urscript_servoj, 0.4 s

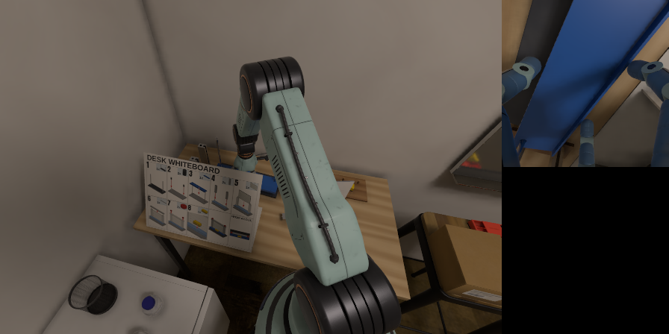R joints 23 50 94 3 31 -146, 483 -216 61, 0 0 -100, -49 87 0, 100, tips 0 -60 148, 48 30 148, -48 31 148. Torso joints 315. Base. Camera 28 158 805, 50 -44 -75, -66 -75 0
servoj([0.4078, 0.8789, 1.6456, 0.0605, 0.5429, -2.5434])
rq_move(76)
set_thumb([0.000, -0.060, 0.148])
set_index([0.048, 0.030, 0.148])
set_middle([-0.048, 0.031, 0.148])
set_torso([0.315])
set_base([0.000, 0.000, 0.0000])

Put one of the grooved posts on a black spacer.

servoj([0.4086, 0.8427, 1.6550, 0.0582, 0.5697, -2.5413])
rq_move(42)
set_thumb([0.000, -0.067, 0.147])
set_index([0.058, 0.033, 0.147])
set_middle([-0.058, 0.034, 0.147])
